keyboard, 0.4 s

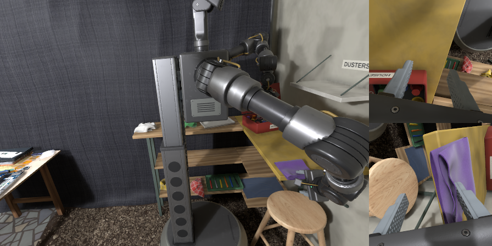R 454 565 668, -1 53 85, 0 -85 53, 73. L 432 387 1049, 0 100 0, -100 0 0, 55. Base. Camera 548, -3 36 93, 100 8 0

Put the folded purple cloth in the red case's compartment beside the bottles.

R> r12 w6 x48
